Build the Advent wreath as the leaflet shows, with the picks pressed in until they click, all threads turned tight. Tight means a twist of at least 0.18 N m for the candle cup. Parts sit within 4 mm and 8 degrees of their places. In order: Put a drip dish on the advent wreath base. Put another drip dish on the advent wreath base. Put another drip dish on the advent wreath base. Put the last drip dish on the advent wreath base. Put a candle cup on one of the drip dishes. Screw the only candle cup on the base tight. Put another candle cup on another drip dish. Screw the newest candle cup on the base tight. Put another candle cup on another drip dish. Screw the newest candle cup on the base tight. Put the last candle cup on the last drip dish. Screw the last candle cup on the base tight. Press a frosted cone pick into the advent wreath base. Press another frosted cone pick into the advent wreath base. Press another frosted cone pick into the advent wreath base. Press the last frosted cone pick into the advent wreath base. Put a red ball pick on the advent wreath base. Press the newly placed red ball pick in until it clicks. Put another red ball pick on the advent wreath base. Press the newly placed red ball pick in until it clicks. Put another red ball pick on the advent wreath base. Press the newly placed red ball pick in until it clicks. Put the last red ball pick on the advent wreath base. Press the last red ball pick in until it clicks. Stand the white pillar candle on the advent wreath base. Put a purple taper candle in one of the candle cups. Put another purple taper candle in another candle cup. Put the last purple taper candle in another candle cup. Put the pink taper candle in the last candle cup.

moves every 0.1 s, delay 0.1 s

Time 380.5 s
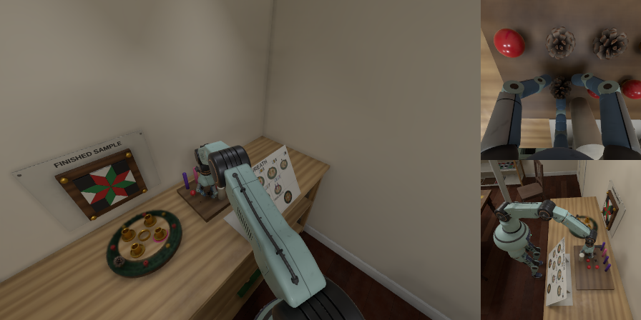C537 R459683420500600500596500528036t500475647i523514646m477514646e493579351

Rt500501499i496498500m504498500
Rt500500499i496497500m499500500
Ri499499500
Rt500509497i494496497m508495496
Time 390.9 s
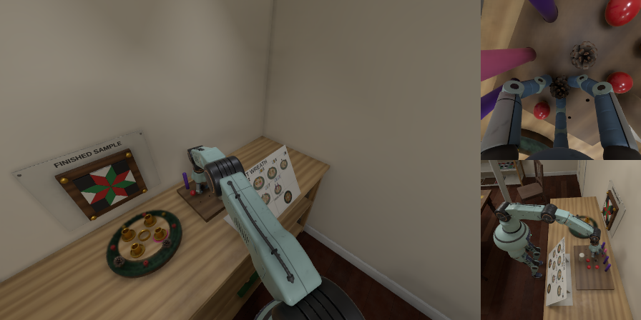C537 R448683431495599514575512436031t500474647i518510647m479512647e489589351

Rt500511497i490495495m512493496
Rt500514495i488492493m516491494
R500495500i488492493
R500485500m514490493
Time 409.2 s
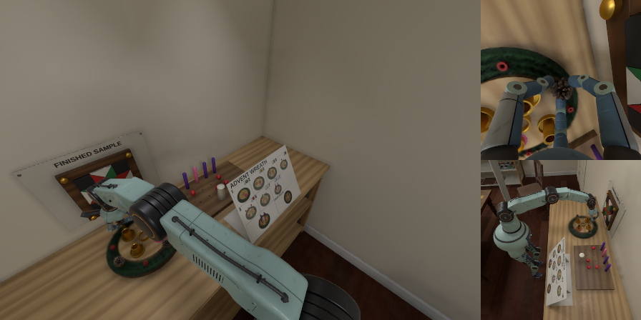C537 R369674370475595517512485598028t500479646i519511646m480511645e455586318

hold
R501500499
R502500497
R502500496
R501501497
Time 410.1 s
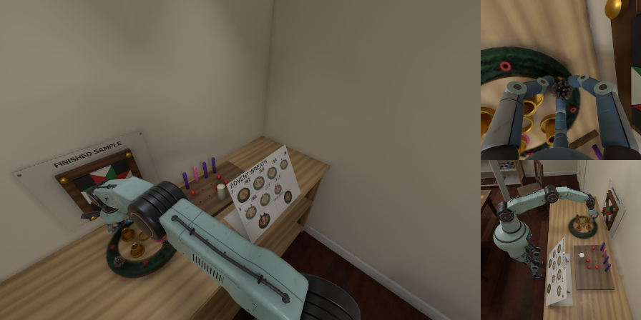C537 R370676369475595517512485598028t500479646i519511646m480511645e456584317

R500501500
R500502500
hold
R500503500
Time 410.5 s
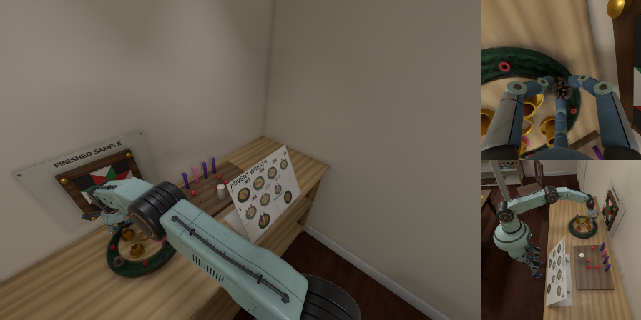C537 R370676369475595517512485598028t500479646i519511646m480511645e455585317

hold
R500500500
hold
hold
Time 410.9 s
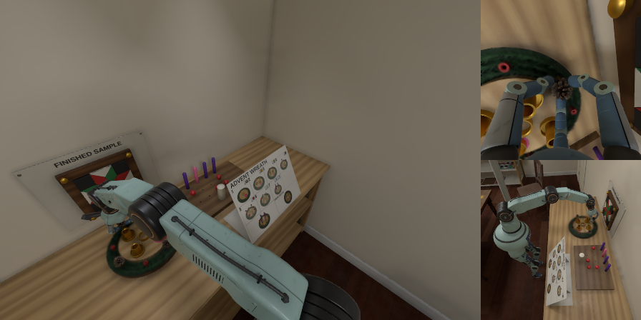C537 R370676369475595517512485598028t500479646i519511646m480511645e455585317

hold
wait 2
R501497500
R501495500
R500495500
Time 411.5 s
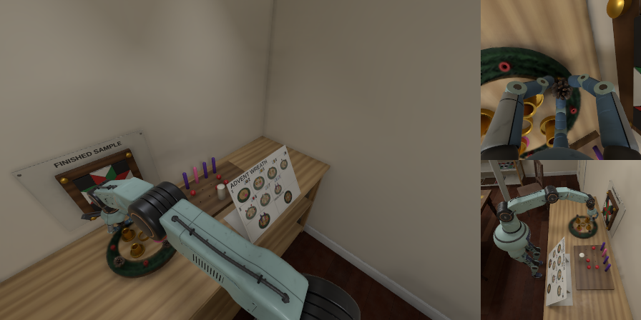C537 R370676369475595517512485598028t500479646i519511646m480511645e456585317

R500496500
R500497500
hold
Rt500517492m516488492
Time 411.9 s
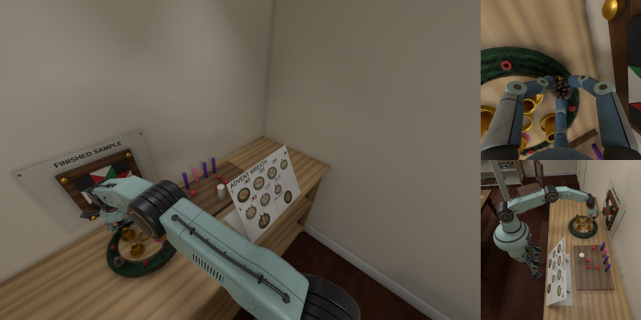C537 R370674369475595517512485598028t500479646i519511646m480511645e456583317

hold
hold
R499502499
R498503499
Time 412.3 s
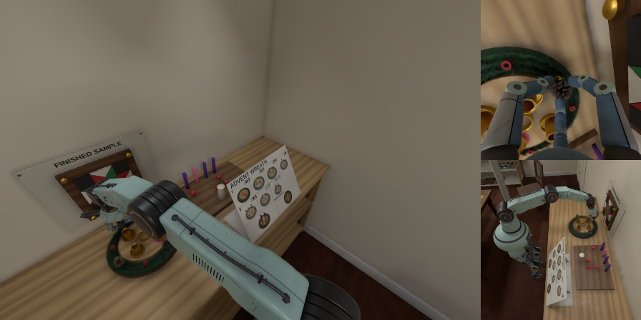C537 R370674369475595517512485598028t500479646i519511646m480510646e456583317

R498504500t500512495i489490494m511492495
R499504500
R500503500
R500502500
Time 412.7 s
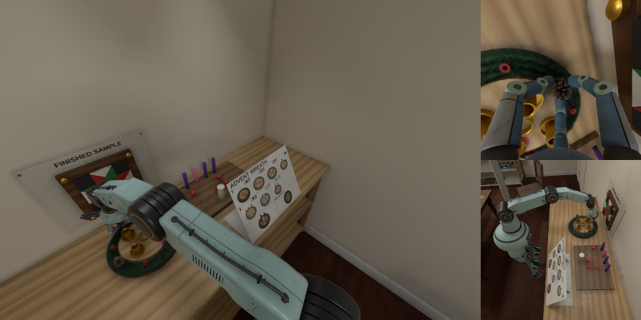C537 R369676369475595517512485598028t500479646i519511646m480511646e455585317

R500502500
R500502500
R500502500
R500502500
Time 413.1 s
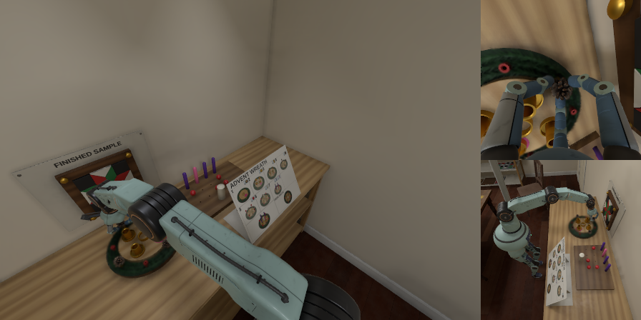C537 R369676369475595517512485598028t500479646i519511646m480511646e455586317

R500502499
R500503499
R500504499t500514494i487489493m514491493
R500500500t500516492i484487491m516489491
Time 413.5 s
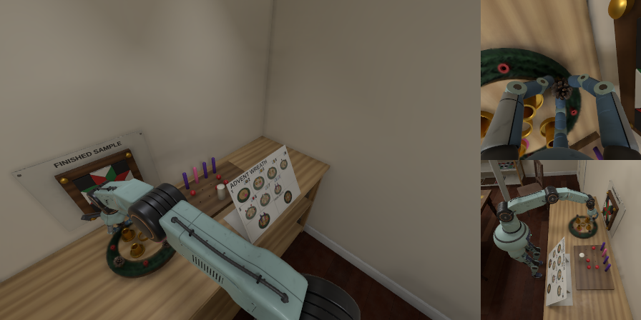C537 R369677369475595518512485598028t500479646i519511646m480511646e455586317

Rt500517492i483487490m517489491
hold
hold
hold
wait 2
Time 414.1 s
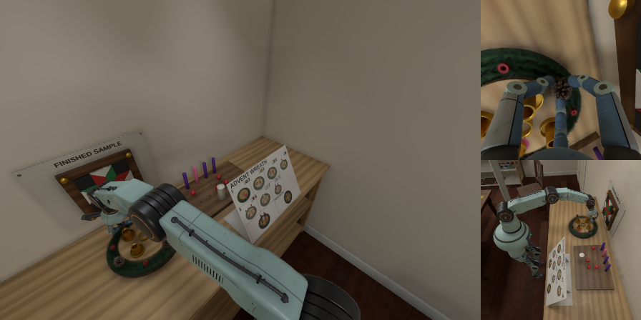C537 R369677369475595517512485598028t500479646i519510646m480511646e455586317

R500501499
R500502499
R500503499
R500504500
R500504500
R500503499
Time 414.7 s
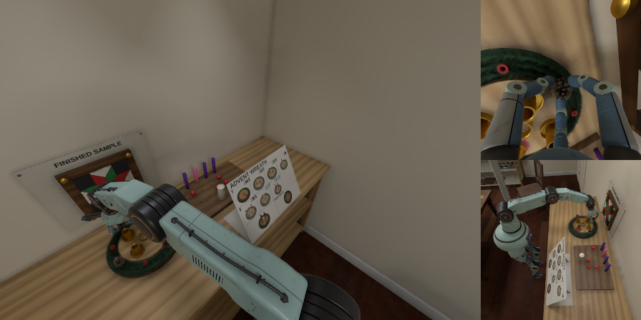C537 R369678369475595517512485598028t500479646i519510646m480511646e455587317

R500503499
R500503499
R500504500
R500504499
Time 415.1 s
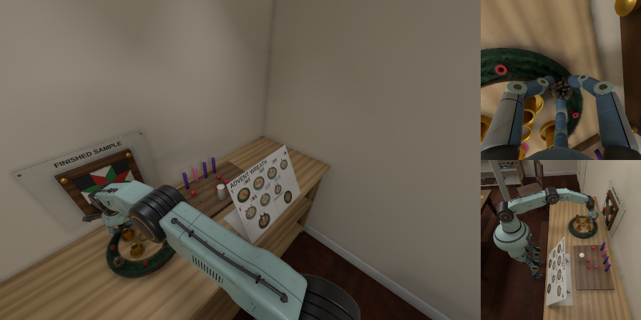C537 R369679369475595518512485598027t500479646i519511646m480511646e455587317

R500505499
R500505499i482487490m516487491
R500506499
R500507499
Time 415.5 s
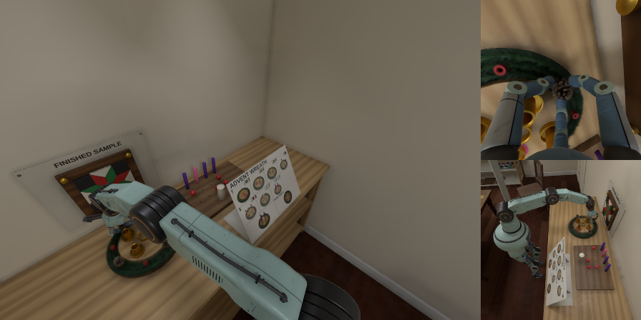C537 R369680369475595518512485598027t500480646i520511646m481512645e455588317

R500507499
hold
hold
R499501500500500500500
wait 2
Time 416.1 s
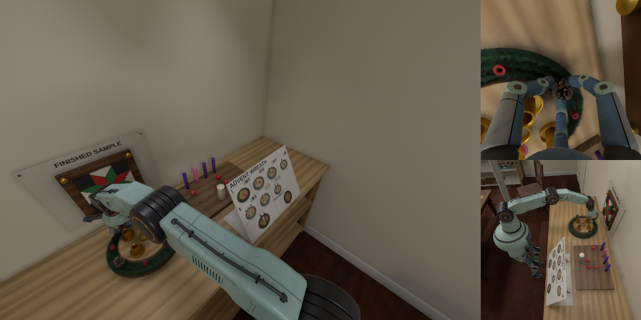C537 R369680369475595518512485598027t500480646i520511646m481511645e455588317

hold
R500500500
hold
hold
hold
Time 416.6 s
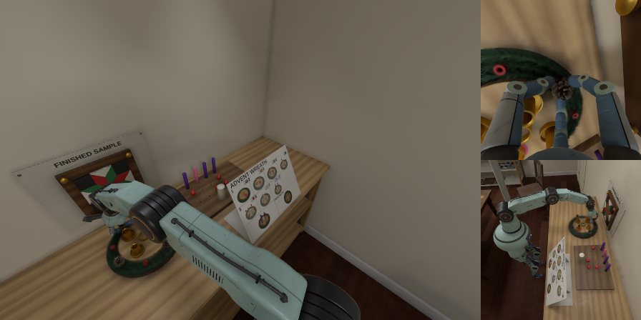C537 R369679369475595518512485598029t500479646i520511647m480512646e455587317

Rt500513494i485489492m513489493
Rt500505498i494496498m505496498
Rt500499500i501500500m499500500
Rt500497500i503502500m498502500
Rt500496500i504502500m496502500
Rt500491500i506504500m493504500
Rt500493500i505503500
Ri503502500m497502501
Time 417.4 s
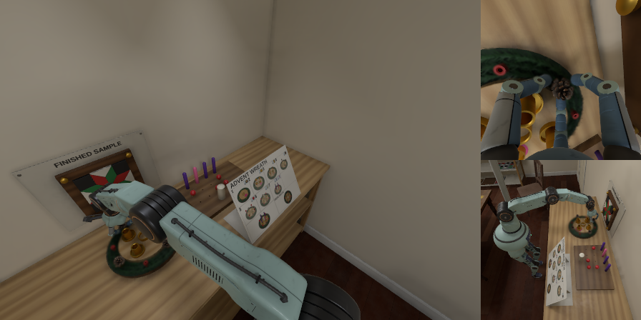C537 R369680369475595518512485598043t500471646i526515647m474515646e455587317

hold
R500495500
R501488500500500499500
R509477505
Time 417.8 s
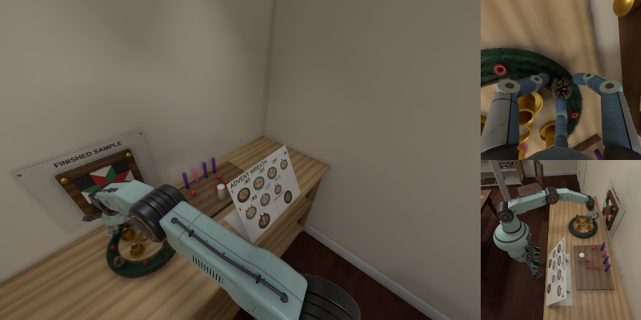C537 R369678369475595518512485598045t500470646i527515647m473516647e455587317

R518470513
R530471523499499500500
R540479531499498499500
R545488535
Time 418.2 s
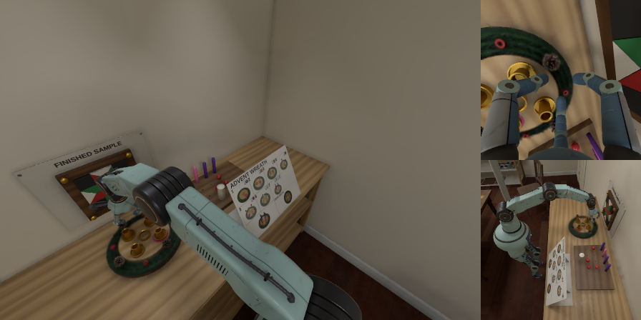C537 R379667376475595517511485598045t500470646i527515647m473516647e460575320

R546494536499498498500
R548499536
R547501536499498498500
R547502536499498498500
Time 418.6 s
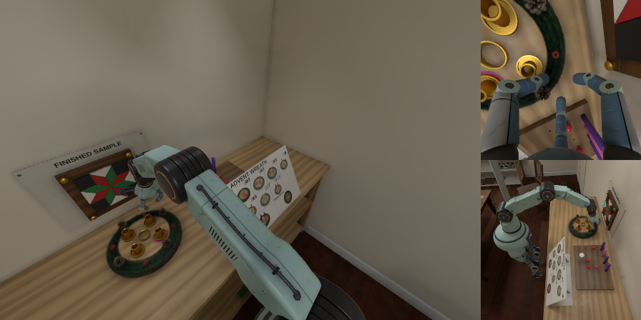C537 R399664392476596515508486599045t500470646i527515647m473516647e470567328

R547503537499498498500
R546504536
R546505535499499499500
R546506534499498499500
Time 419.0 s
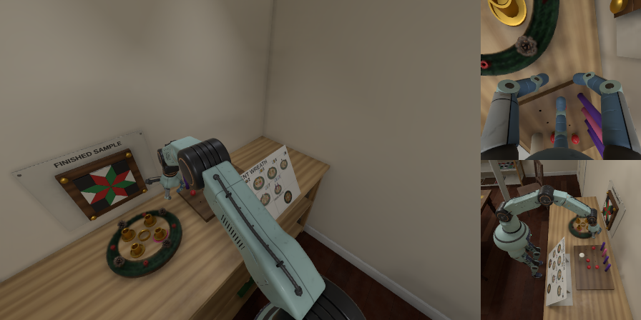C537 R419666408478597513505488599045t500470646i527515647m473516647e480566337

R542507532500498499500
R533509526
R522511517
R511514509
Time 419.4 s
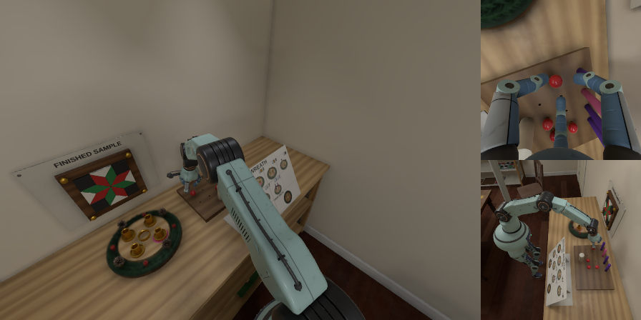C537 R436669420478597512503488599045t500470646i527515647m473516647e488569344

R503515503
R500511500
hold
hold
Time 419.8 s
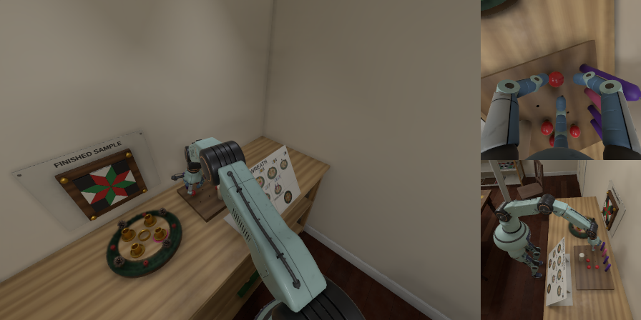C537 R437674422479597512503488599045t500470646i527515647m473516647e489573347

hold
R500508499t500501500i498499499m503498499
R500516498t500505499i493496498m507496498
R500519498t500501500i498499499m502498499
R500515499t500504499i494497498m506497498
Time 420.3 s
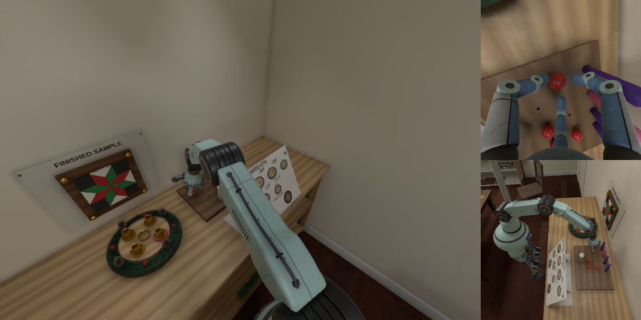C537 R437679421479597512503488599038t500472646i523513645m477514646e488576347

R500509500t500498501i503502501m497502501
hold
Ri504502502
Rm498501501
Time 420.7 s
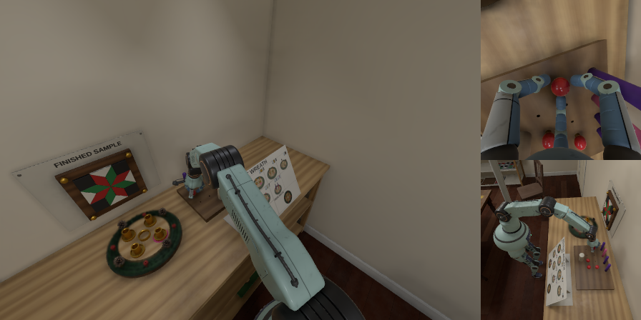C537 R437682421479597512503488599039t500472646i524514646m477514646e488577348

Rt500505500i497498500m503498500
hold
Rt500505500i496498500m504497500
Rt500505500i496498500m504498500
Rt500505500i496498500m504498500
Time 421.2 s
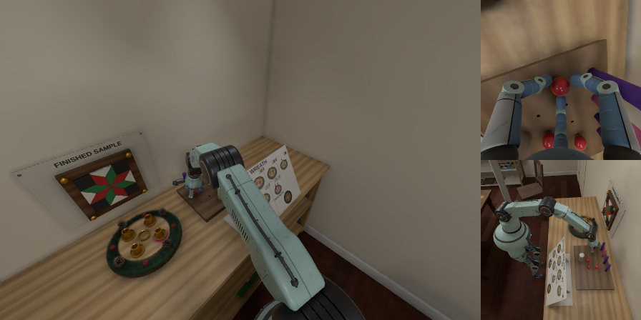C537 R437682421479597512503488599035t500476647i522513646m478513646e488577348

Rt500505500i496498500m504498500
Rt500501500i500499500m500499500
Rt500505497i494496497m506496497
Rt500510495i488493494m512492494
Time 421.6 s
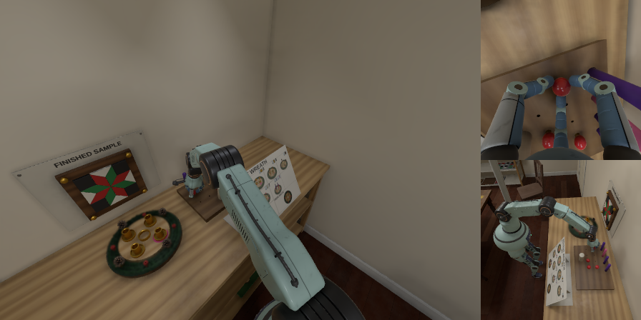C537 R437682421479597512503488599029t500479647i520512647m480512647e488577348

Rt500514493i483491491m517490491
R500498500t500513495i484491492
R500490500t500512495
R499480499
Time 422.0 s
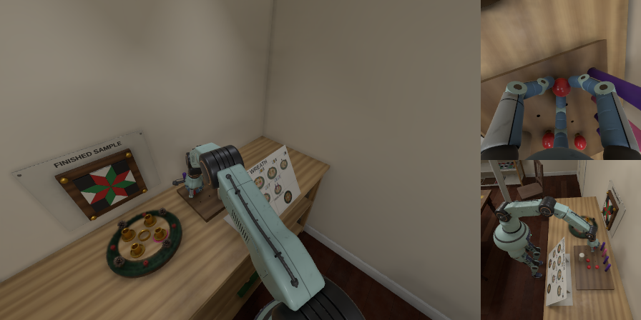C537 R437682421479597512503488599026t500480646i519511646m481511646e488577348

R494470496
R487464491
R473467483
R460475474
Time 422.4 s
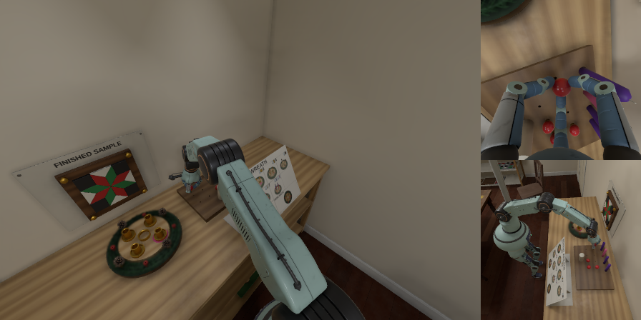C537 R434670419478597513503488599026t500480646i519511646m481511646e488569344

R450484469500501500500
R447491467
R448497467499501500500
R448500467
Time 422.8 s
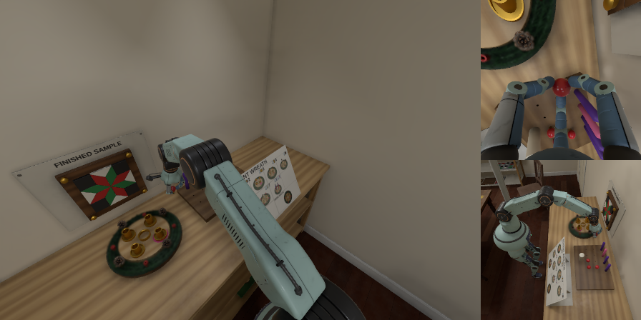C537 R415662407479597513504488599026t500480646i519511646m481511646e479567337

R449504468500501500500
R450508469
R460513475
R473518482
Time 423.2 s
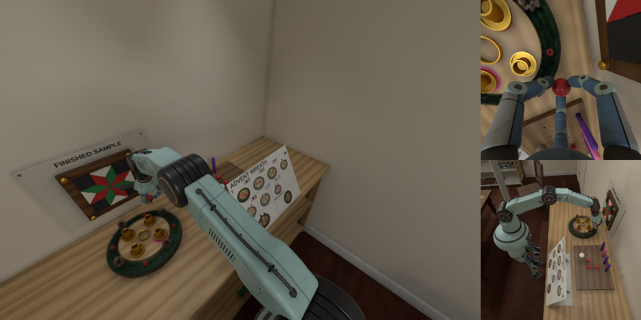C537 R391664391480597513505488599026t500480646i519511646m481511646e466578329

R486520491
R495519497
R499511500
R500504500
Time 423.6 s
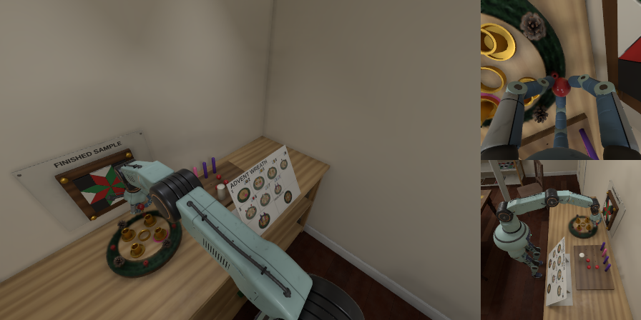C537 R385671387479597513505488599026t500480646i519511646m481511646e463584328

hold
hold
hold
R501500499
R502500498
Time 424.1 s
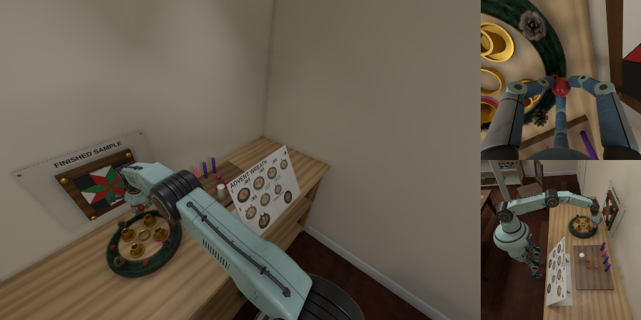C537 R385672387479597513505488599026t500480646i519511646m481511646e463584328

R501502498
R500504499
R500505500
R500504500
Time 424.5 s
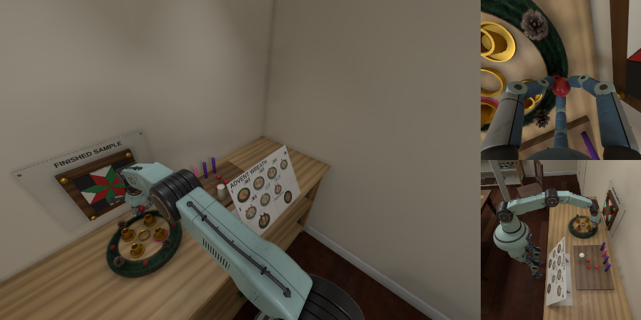C537 R386673387479597513505488599026t500480646i519511646m481511646e463583328

R501503500
R500502500
R500502500
R500502500
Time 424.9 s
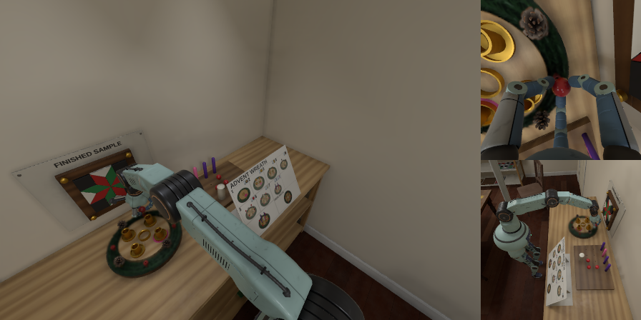C537 R386675387479597513505488599026t500480646i519511646m481511646e463584328

R500502500
hold
R500502500
R500502500
